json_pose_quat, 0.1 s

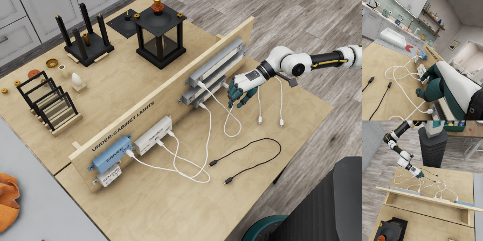R 461 -299 212, 28 33 -90, 74 52 42, 12, tips 15 28 125, 15 67 126, 6 43 74, -10 40 66, -22 39 59. Base. Camera 495 379 1058, 14 -55 -82, -97 -23 0
{"arm": {"position": [0.461, -0.299, 0.212], "rotation": [0.055, 0.439, 0.871, 0.216], "gripper": 0.012, "thumb": [0.015, 0.028, 0.125], "index": [0.015, 0.067, 0.126], "middle": [0.006, 0.043, 0.074], "ring": [-0.010, 0.040, 0.066], "little": [-0.022, 0.039, 0.059]}, "base": [0.000, 0.000, 0.000]}

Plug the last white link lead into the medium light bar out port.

{"arm": {"position": [0.463, -0.297, 0.212], "rotation": [0.054, 0.439, 0.871, 0.214], "thumb": [0.016, 0.028, 0.124], "index": [0.015, 0.067, 0.125], "little": [-0.022, 0.039, 0.060]}, "base": [-0.006, -0.013, -0.044]}
